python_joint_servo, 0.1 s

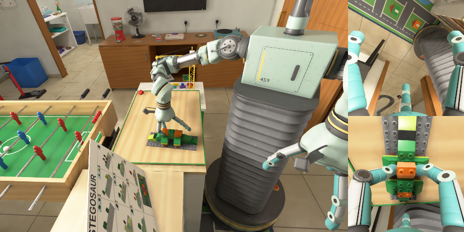R joints 25 68 -31 123 -151 123 4, 336 -391 83, -2 -2 -100, -100 7 1, 92, tips 0 -24 146, 21 13 147, -98 57 126. L joints 111 26 -98 81 -110 117 -74, 529 137 340, 0 0 -100, 0 -100 0, 142, tips 0 82 147, 71 -41 147, -71 -41 147. Torso joints 370. Base. Camera 862 31 708, -64 -45 -62, -54 84 -5
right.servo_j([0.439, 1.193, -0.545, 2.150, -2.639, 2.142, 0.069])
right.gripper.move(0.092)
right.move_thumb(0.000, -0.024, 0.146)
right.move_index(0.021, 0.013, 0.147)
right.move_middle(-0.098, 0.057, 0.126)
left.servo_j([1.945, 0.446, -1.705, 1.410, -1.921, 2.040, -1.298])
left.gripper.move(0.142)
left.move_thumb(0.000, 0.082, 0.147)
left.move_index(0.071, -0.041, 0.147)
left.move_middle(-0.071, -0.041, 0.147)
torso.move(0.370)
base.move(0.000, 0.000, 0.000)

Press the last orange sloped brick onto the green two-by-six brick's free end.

right.servo_j([0.435, 1.188, -0.548, 2.145, -2.642, 2.136, 0.069])
right.gripper.move(0.077)
right.move_thumb(0.000, -0.019, 0.145)
right.move_index(0.015, 0.005, 0.144)
right.move_middle(-0.097, 0.057, 0.127)
